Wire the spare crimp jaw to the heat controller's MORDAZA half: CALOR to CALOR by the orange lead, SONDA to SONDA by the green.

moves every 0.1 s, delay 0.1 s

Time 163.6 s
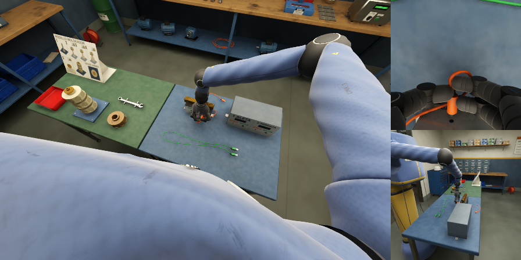C563 R510702373499600497406500533000t500485659i515503661m485511661e599563342

hold
R499499500
R500499502
R501499503e498498501
R501500504
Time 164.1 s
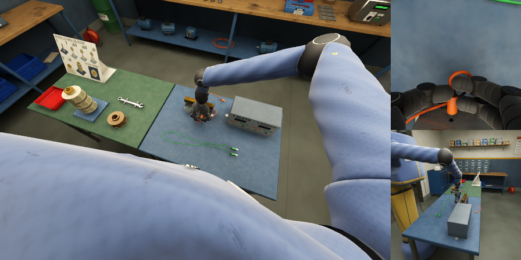C563 R510702373499600497406500533000t500485659i515503661m485511661e598563342

R501499504
R501499503
R500499502
hold
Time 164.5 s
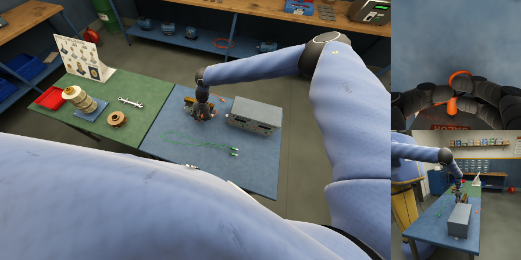C563 R511703375499600497406500533000t500485659i515503661m485511660e598562342

Rt500506497
Rt500507496i500495496m500494497
Rt500508496i500494496m500493497
R500499501t500511493i500492494m500490495
R501499503t500513492i500490493m500489494
R501499505
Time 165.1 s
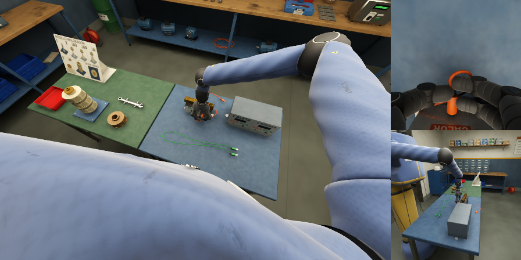C563 R511703375499600497406500533000t500485659i515503661m485511660e598562342

R502499506
R502499507
R502499507
R502499507
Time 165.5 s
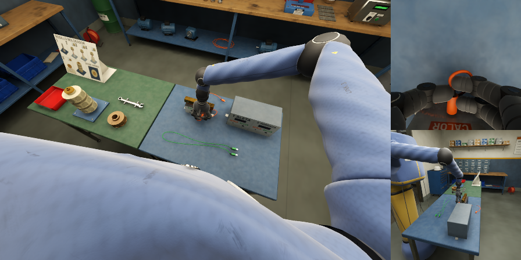C563 R511703377499600497406500533000t500485659i515503661m485511660e598562343

hold
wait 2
R500498502
R500498500
R499499499
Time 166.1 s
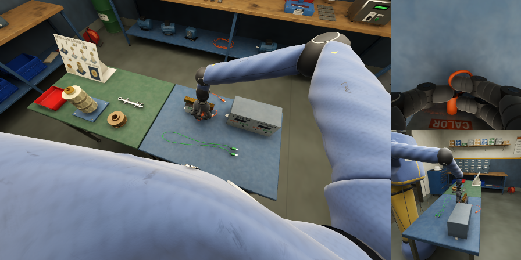C563 R511703377499600498406500533000t500485659i515503661m485511660e598562342

R499499498
hold
Rt500510495i500493495m500491496
Rt500510494i500492495
Rt500512493i500491494m500490495
hold
Rt500506495i500499496m500496496
Rt500495498i500513499m500507499
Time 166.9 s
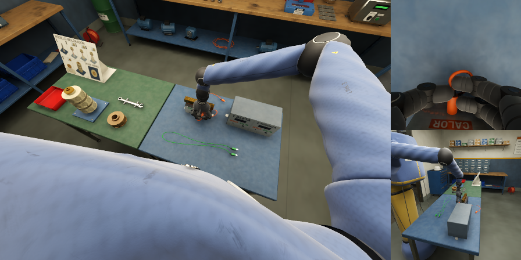C563 R511703377499600498406500533000t500485659i515503661m485511660e598562342

Rt500488501i500517499m500513500
Rt500486502i500520500m500515501
Ri500515501
Rt500496500i500508501m500505500
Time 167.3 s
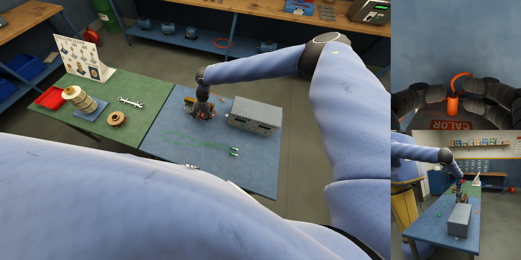C563 R511703377499600497406500533027t500473659i515521660m485524660e598562342

hold
Rt500501499i500501500
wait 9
R499498499
R499496499
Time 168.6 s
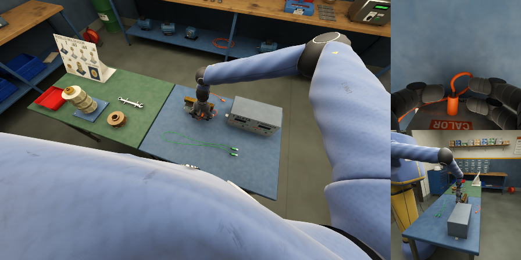C563 R511703377499600497406500533032t500472659i515526660m485527660e598562342

R499493500
R499489500
R499485500
R499481500e501486501
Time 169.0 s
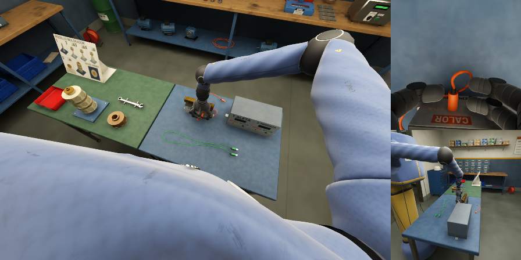C563 R511698377499600498406500533032t500472659i515526660m485527660e599560342

R499478499500501500500
R499474500500507499500
R501469502500514499500
R506465508500522499500
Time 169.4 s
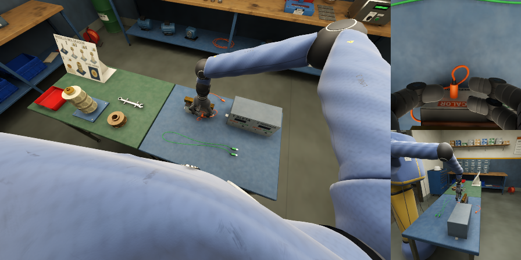C563 R511690377500600498408500540032t500472659i515526660m485527660e600555342

R513465515500529500500e516487495
R517471520500532500500
R520479524500533499500
R521487524499533499500e507494498
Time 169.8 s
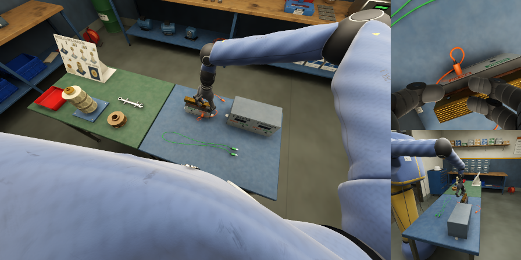C563 R518676384499600499433500574032t500472659i515526660m485527660e607549340

R521491525500533499500e504488499
R521493526500533499500e504494499
R521495525500534499500e506506498
R522496525501534499500e507511498
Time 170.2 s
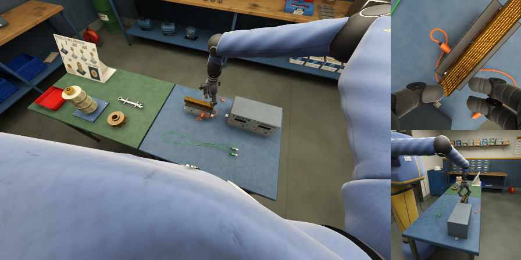C563 R527673395499600498477502597032t500472659i515526660m485527660e610547339

R522499525501533499500e505512498
R523499527501533499500
R524503528501533499500
R526508532501533499500
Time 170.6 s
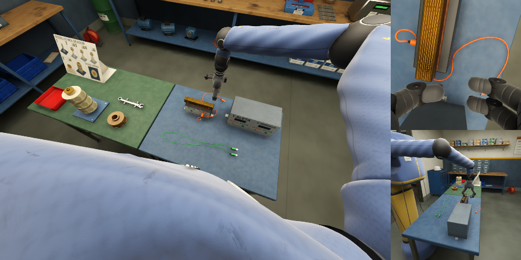C563 R537673407499600499527501596032t500472659i515526660m485527660e612551337

R529513535500531499500
R529524534500522499500e487521503
R527534532501512499500e483523504
R519541524
